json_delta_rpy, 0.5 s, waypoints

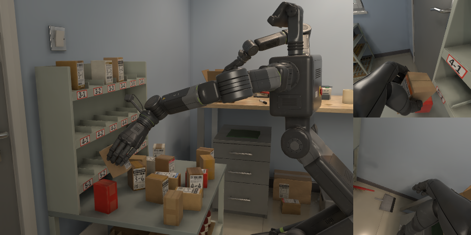R 416 -282 1070, 0 0 -100, 100 0 0, 96, tips 15 -12 123, 21 106 124, 4 106 125, -13 107 122, -28 104 102. L 448 683 898, 52 20 -83, 31 -95 -3, 46, tips 15 -15 124, 21 -76 125, 4 -76 125, -13 -76 122, -27 -90 109. Base. Camera -276 1476 1237, 51 -84 -19, -86 -51 -1

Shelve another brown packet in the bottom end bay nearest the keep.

{"right": {"position": {"x": 0.3, "y": -0.1, "z": -0.1}, "thumb": {"thumb_x": -0.1, "thumb_y": 0.0, "thumb_z": 0.0}}, "left": {"position": {"x": 36.8, "y": 3.3, "z": -3.1}, "rotation": {"roll": 4.6, "pitch": -16.4, "yaw": 1.4}, "grip": 0.32, "thumb": {"thumb_x": 0.7, "thumb_y": -14.9, "thumb_z": -2.1}, "index": {"index_x": -0.1, "index_y": 8.3, "index_z": -1.1}, "middle": {"middle_x": 0.1, "middle_y": 4.1, "middle_z": -1.1}, "ring": {"ring_x": 0.3, "ring_y": 2.6, "ring_z": -0.1}, "little": {"little_x": 0.0, "little_y": -0.1, "little_z": 0.1}}}
